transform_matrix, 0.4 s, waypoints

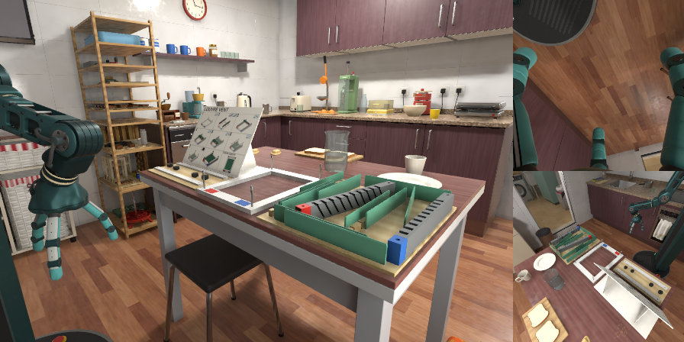R 328 -30 19, 0 0 -100, 100 0 0, 148, tips 0 -84 153, 73 42 153, -73 42 153. Base. Camera 834 -458 322, -23 94 -26, 97 23 -2
matrix: 0.001 1.000 0.000 0.328 1.000 -0.001 0.001 -0.030 0.001 0.000 -1.000 0.019; gripper: 0.148; thumb: 0.000 -0.084 0.153; index: 0.073 0.042 0.153; middle: -0.073 0.042 0.153
base: 0.000 0.000 0.000

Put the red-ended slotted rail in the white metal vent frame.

matrix: 0.001 1.000 0.000 0.328 1.000 -0.001 -0.001 -0.029 -0.001 0.000 -1.000 0.019
base: 0.002 0.000 -0.029
